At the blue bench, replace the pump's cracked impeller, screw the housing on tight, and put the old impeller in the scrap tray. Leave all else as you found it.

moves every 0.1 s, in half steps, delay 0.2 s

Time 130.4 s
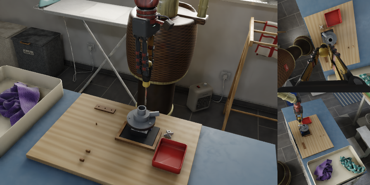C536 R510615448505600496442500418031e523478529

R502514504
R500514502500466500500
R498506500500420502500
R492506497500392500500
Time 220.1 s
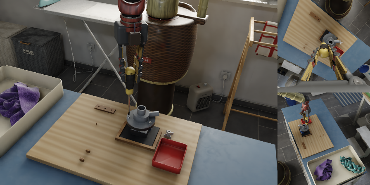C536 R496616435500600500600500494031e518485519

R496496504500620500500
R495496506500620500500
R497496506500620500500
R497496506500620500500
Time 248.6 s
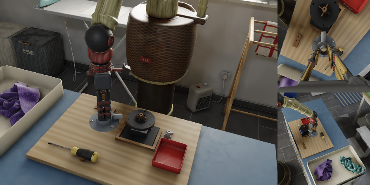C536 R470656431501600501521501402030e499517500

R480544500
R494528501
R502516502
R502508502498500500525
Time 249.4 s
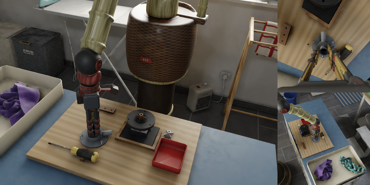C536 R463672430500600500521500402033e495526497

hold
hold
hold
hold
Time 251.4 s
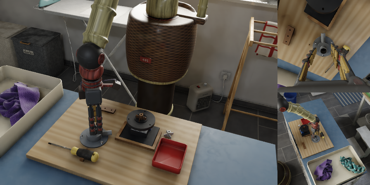C536 R468664431500600500521500402055e498519499

R595460518
R599462518
R597462518
R591464517
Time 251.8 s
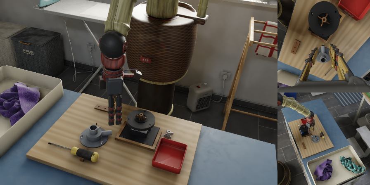C536 R488656434499600500521500402035e510509503

R581468516
R559476512
R537482508
R516490506
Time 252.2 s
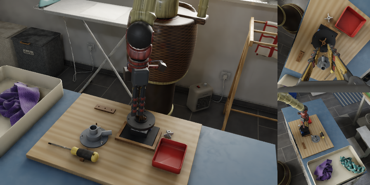C536 R505649436499600500521500402030e520502506

hold
hold
R500502502
R500508504
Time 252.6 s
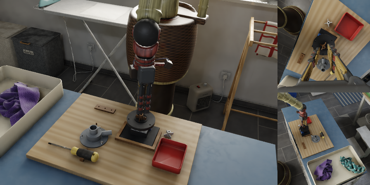C536 R507649437500600500521500402030e521502507

R500516504
R498520504
R498522504
R500520504
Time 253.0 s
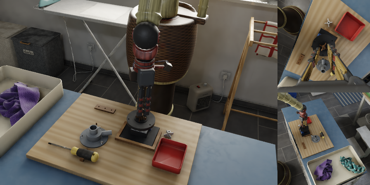C536 R507652437500600500521500402030e520504505

R500512504
R500506504
hold
hold
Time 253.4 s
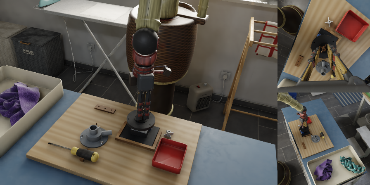C536 R507656437500600500521500402030e520506504

R500496502500500500470
hold
hold
hold
hold
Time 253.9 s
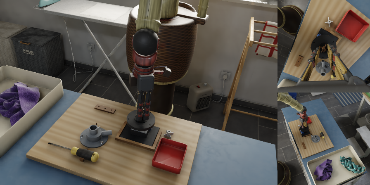C536 R507656437500600500521500402025e520506503

hold
hold
hold
hold
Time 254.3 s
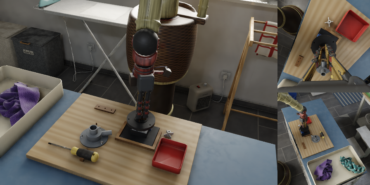C536 R507656437500600500521500402012e520506503

hold
hold
R500490504
R500486504
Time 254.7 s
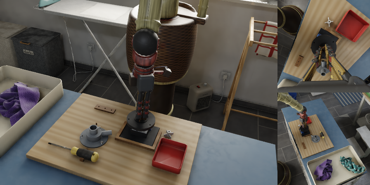C536 R507656437500600500520500402011e520506503

R498480502
R498474502
R500472502
R500466504
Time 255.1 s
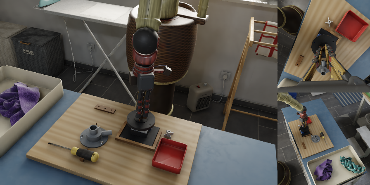C536 R507653437500600500521500402011e520505505

R500468504
R498476504
hold
hold
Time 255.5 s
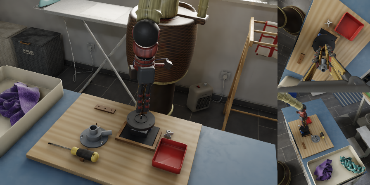C536 R507648437500600500521500402011e521501507

R500500502
hold
R502496504
R511494511
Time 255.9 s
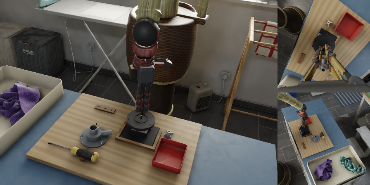C536 R507649437500600500521500402011e521501507

R526490521
R546486537
R563490549
R565512551
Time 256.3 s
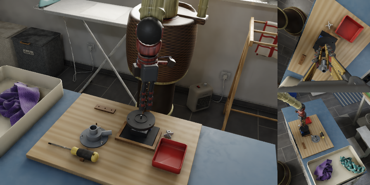C536 R513647441500600500521500402011e524498509

R558538546
R546566537
R539582528
R531586527
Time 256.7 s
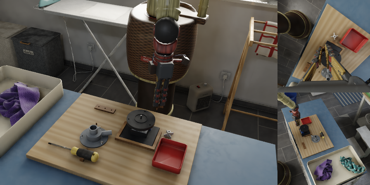C536 R526655450499600500521500402011e530500510

R526574523
R518554518
R511536511
R503520506
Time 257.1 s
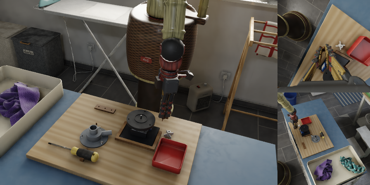C536 R532672454500600501521501402011e533510503

R500510504500500500511
hold
hold
hold
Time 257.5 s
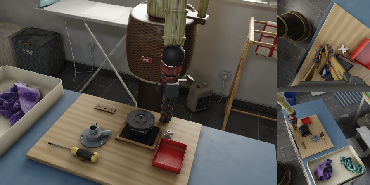C536 R532676454500600501521501402011e534513502

hold
hold
hold
hold
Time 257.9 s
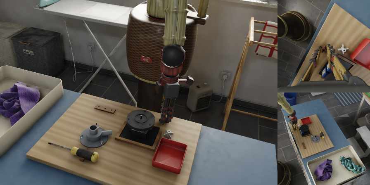C536 R532675454500600501521501402022e534513502

R498490502
R498478500498502500508
R501460492498506500500
R504444480500514498500
R506444462502522498500
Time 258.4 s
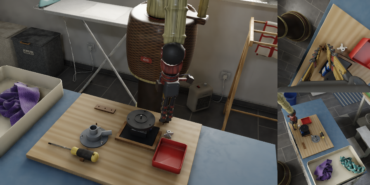C536 R532671453500600500519500402023e534510503

R506454444500530500500
R507486436500532500500
R508512439500530500500
R507526456500524500500
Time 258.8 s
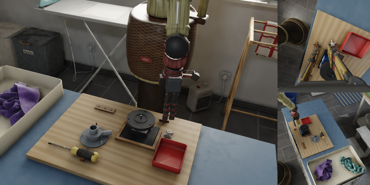C536 R534663442500600500498500400030e534508502

R503520474498514500500
R501510494498506500500
hold
hold
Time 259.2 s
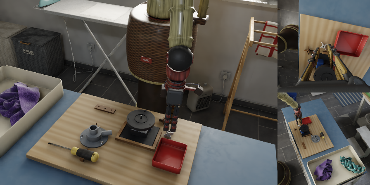C536 R535668435500600500486501401030e535514497

hold
R500502502500500500500
R500508502
R500516502
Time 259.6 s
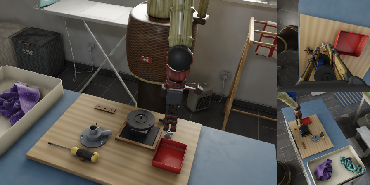C536 R535668435500600500486500401030e535514497

R500522504
R500522504
R500518504
R500512504
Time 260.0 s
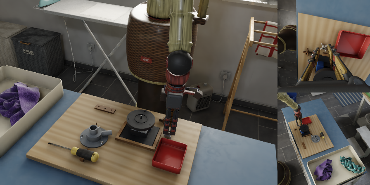C536 R535673435500600500486500401030e535518495

R500506504
hold
hold
R500496502500500500470
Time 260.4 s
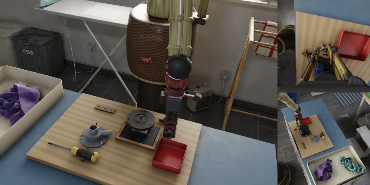C536 R535676435500600500486500401030e535519495

hold
hold
hold
hold
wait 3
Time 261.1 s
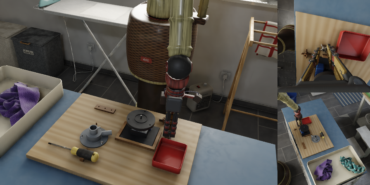C536 R535676435500600500486500401018e535519495

hold
hold
hold
R500488504
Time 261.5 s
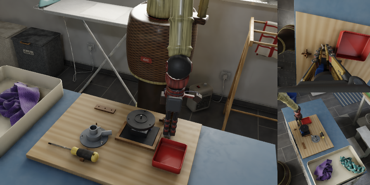C536 R535676435500600500486500401011e535520495

R500480504
R498474504
R498472504
R500472502
